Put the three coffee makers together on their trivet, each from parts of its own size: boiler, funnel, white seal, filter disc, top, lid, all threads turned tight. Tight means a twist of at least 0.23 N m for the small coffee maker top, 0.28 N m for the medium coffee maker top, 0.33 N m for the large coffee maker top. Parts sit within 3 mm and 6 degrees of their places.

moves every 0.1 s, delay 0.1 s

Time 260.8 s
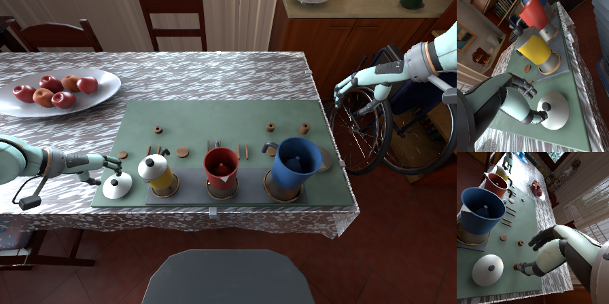C559 R571582329500600499413500550037t513514604i518565605m503564605e631545259 L421622304500600500418500443037t513486604i517436605m503437605e368566229 E500549

L500516499i500502500m500501500
L500511499t500493499i500504499m500502500
L500505499t500501500i500501500m500500501
L500501499t500496500i500503500m500502500
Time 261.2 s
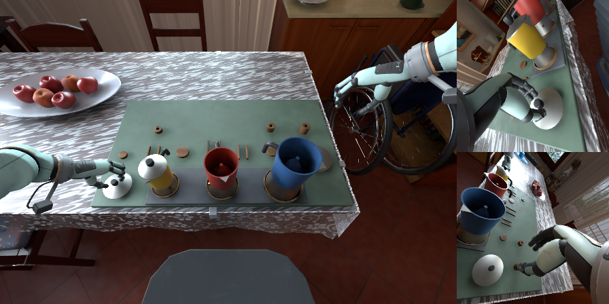C559 R571582329500600499413500550037t513514604i518565605m503564605e631545259 L421629304500600500418500442027t513480604i517441605m503440605e369571229 E500549

Lt500502501i501499501m500501500
Lt500499501i501501501m500503500
Lt500494500i500505500m500508500
Lt500495500i500507500m500505500
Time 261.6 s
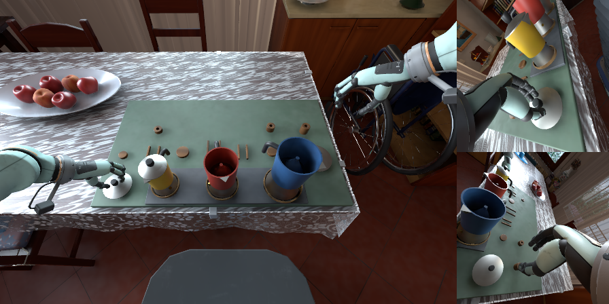C559 R571582329500600499413500550037t513514604i518565605m503564605e631545259 L421629304500600500418500442024t513479605i518443606m503443605e369572229 E500549

Lt500495500i500507500m500506500
Lt500495500i500505500m500504500
Lt500499500i500502499m500502500
Lt500496498i500505498m500500499
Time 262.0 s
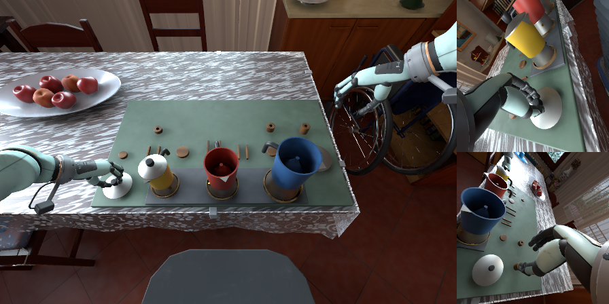C559 R571582329500600499413500550037t513514604i518565605m503564605e631545259 L421629304500600500418500442013t513474605i518449606m503449606e369572229 E500549

Lt501491497i499507497m500501498
Lt501488496i499508497m500503498
hold
Li500508497
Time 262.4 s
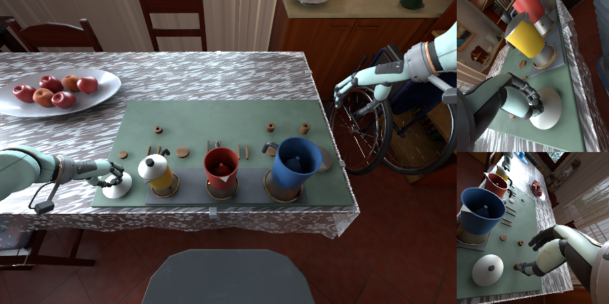C559 R571582329500600499413500550037t513514604i518565605m503564605e631545259 L421629304500600500418500442011t512474604i518450605m503449604e369572229 E500549

Lt502489496
Li499509497
L500498499t502488496
L500492499500501500500
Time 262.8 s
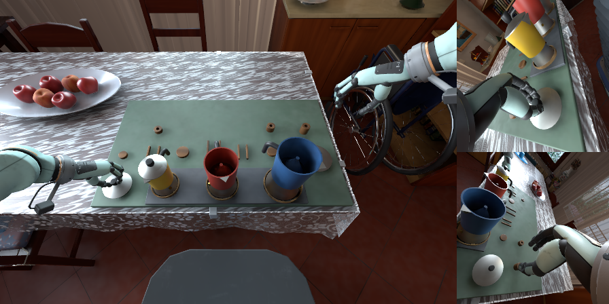C559 R571582329500600499413500550037t513514604i518565605m503564605e631545259 L421629304500600500418500442011t512473604i518450605m503450604e369572229 E500549

L500483499500503500500
L502469499500506500500
L504457499500510500500
L510451499500513500500e496474513
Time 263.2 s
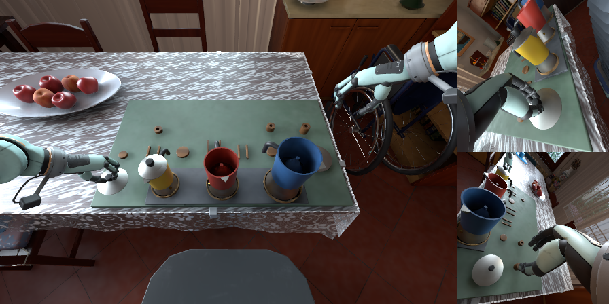C559 R571582329500600499413500550037t513514604i518565605m503564605e631545259 L422620304500600500415499448011t512473604i517449605m503450604e368566230 E500549

Re500497500 L516449499500514499500
L523452499500514499500
L530456499500514500500
L538463500500515500500
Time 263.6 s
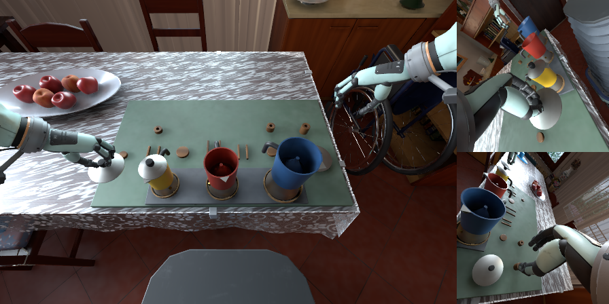C559 R571582329500600499413500550037t513514604i518565605m503564605e631544259 L429601304500600500407500464011t512473604i517450605m503450604e367555237 E500549

L545470500499515499500
L550479500500514499500
L552486500500514499500
L554492499500514499500
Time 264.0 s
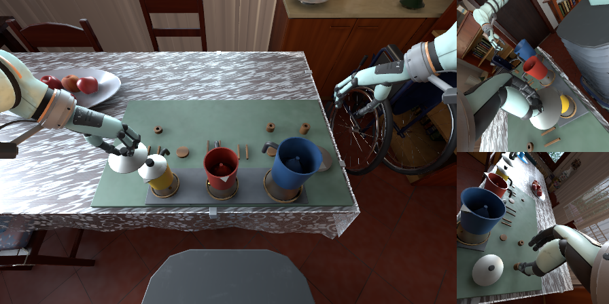C559 R571582329500600499413501550037t513514604i518565605m503564605e631544259 L447589304499600500401499485011t512473604i517450605m503450604e371555255 E500549

L555496499500514499500
L555498499500515499500e540520553
L555498499500514499500e545517549
L555498499501514499500e548512544
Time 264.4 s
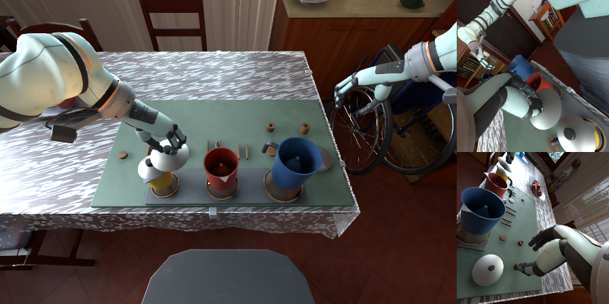C559 R571582329500600499413501550037t513514604i518565605m503564605e631544258 L470587304499600499400499507011t512473604i517450605m503450604e385563279 E500549

L553499499501514499500e549509538
L546505499501513499500
L535509499501510499500
L519508499500506499500
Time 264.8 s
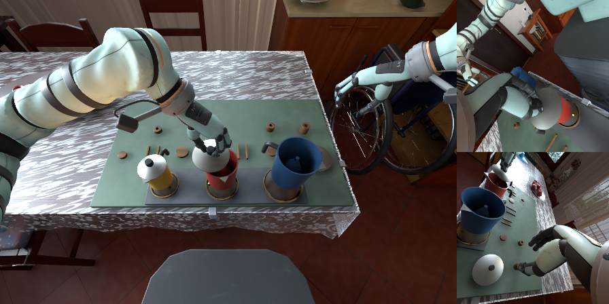C559 R571582329500600499413500550037t513514604i518565605m503564605e631544258 L494588304499600499404499529011t512473604i517450605m503450604e404567295 E500549

L506505498
R498498498
hold
hold
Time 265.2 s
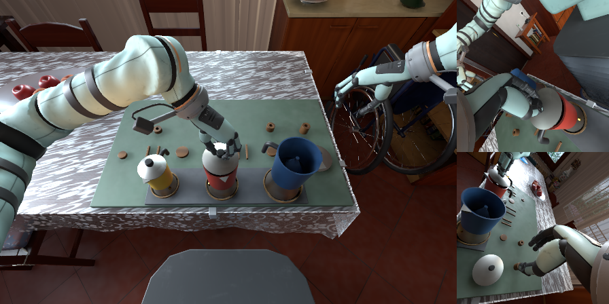C559 R571582329500600499413500550037t513514604i518565605m503564605e631544258 L497591304500600499405500533011t512473604i517450605m503450604e410569297 E500549

hold
hold
hold
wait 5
L498504499499500499500
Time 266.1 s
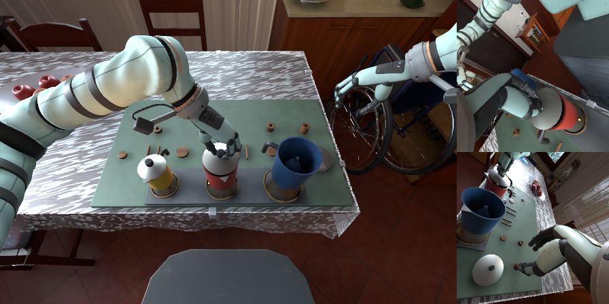C559 R571582329500600499413500550037t513514604i518565605m503564605e631544258 L497591304500600499405500533011t512473604i517450605m503450604e410569297 E500549

L497509499497500498500
L497507499
L498503499t501491498i500508498
Lt500497500i500503500m500501500
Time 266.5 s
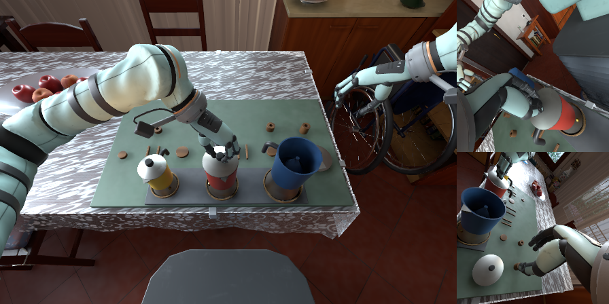C559 R571582329500600499413500550037t513514604i518565605m503564605e631544258 L497594304502600496405503533011t512473604i517449605m503450604e409572295 E500549

Lt500501500i500499500m500499500
Lm500498500
Lt500501499i500498499
Lt500502500i500497500m500497500
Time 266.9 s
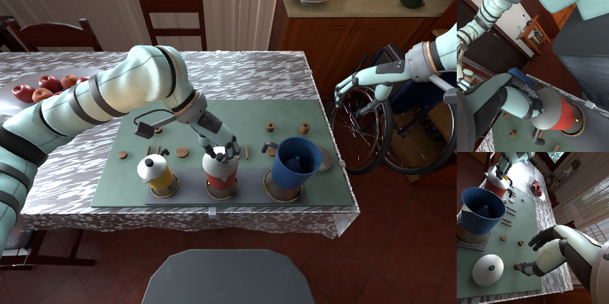C559 R571582329500600499413500550037t513514604i518565605m503564605e631544258 L497594304502600496405503533014t512475604i518448606m503448605e409572295 E500549

Lt500503500i500497500m500497500
Li500497500m500497500
Li500497500m500498500
Lm500498501
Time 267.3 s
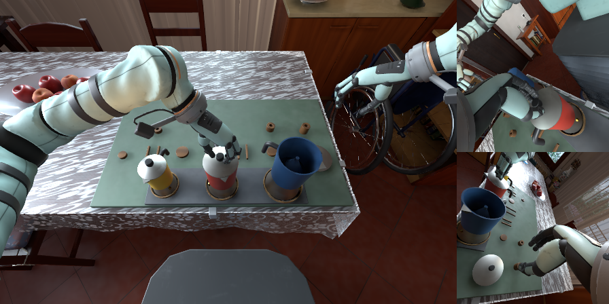C559 R571582329500600499413500550037t513514604i518565605m503564605e631544258 L497594304502600496405503532020t512477604i518445605m503445605e409572295 E500549

hold
hold
R499502495 L498487499500498500500t501501501
R498508492500501500500 L494475501500496500500
R499521493500502500500 L477476506500492500500
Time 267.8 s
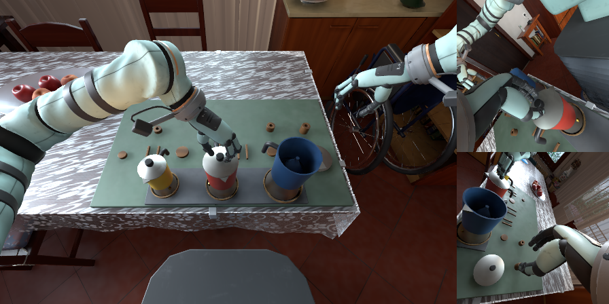C559 R571583328500600499413500550037t513514604i518565605m503564605e631544257 L497592304501600496405503531022t512478604i518443606m503443606e408571296 E500549

R499534495500503500500 L459484512500486501500
R498541497500503500500 L450492516500484501500e460492473
R498543498501503500500 L447497516501484501500e461495468
R499543498501503500500 L446499517501483501500e464494466
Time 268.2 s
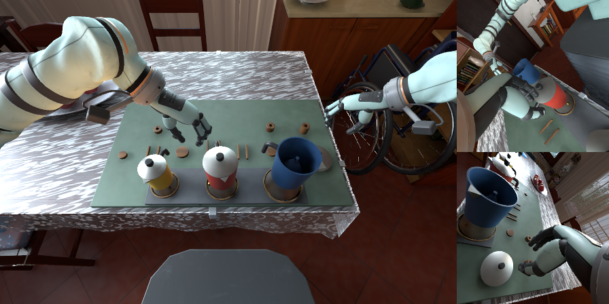C559 R571599327500600499415500553037t513514604i518565605m503564605e632549256 L479585310502600497401502511023t513479605i518443606m503443606e395564289 E500549

R500542498500503500500 L447499517500483501500
R500537499 L447499517500483501500
R500530499500502500500 L447499517501484501500
R500518499 L447499516501484502500
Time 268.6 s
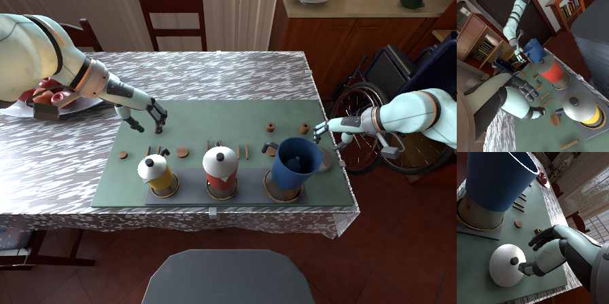C559 R571617326499600499417500556037t513514604i518565605m503564605e632558256 L456585318502600498401501485023t513479605i518443606m503443606e380561273 E500549

R500507499 L446500516500483502500
L447500516500483501500
R500499499 L450500516501484501500
L461505512501487501500
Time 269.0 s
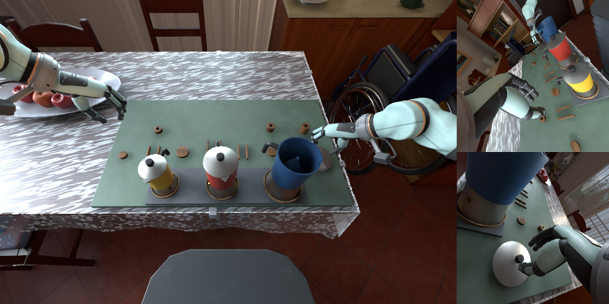C559 R571621326499600499418500557037t513514604i518565605m503564605e631561256 L436585325501600499407501463023t513479605i518443606m503443606e372555260 E500549

L474509508501490501500
L487506504
L496502500
L500499499500500501500
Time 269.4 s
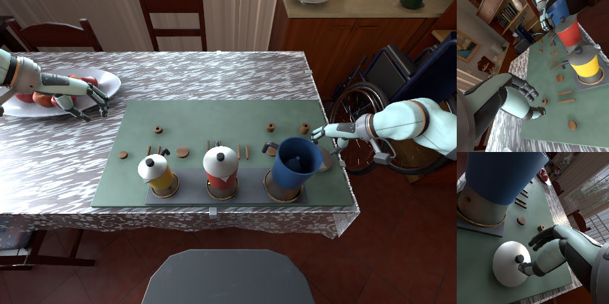C559 R571621326499600499418500557037t513514604i518565605m503564605e631561256 L423588329500600500413500450023t513479605i518443606m503443606e370553255 E500549

hold
hold
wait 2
L501499499
hold
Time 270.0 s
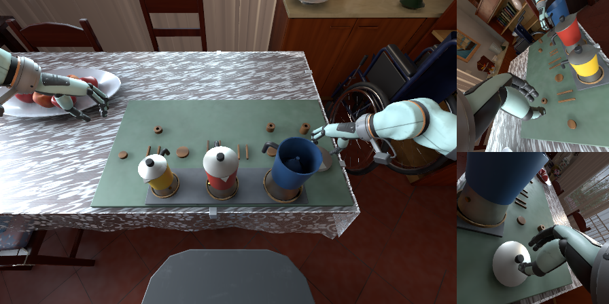C559 R571621326499600499418500557037t513514604i518565605m503564605e631561256 L423588329500600500413500450023t513479605i518443606m503443606e370553255 E500549

L501499499
hold
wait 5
R499504499t500505500i500495500m500496500
R499511499
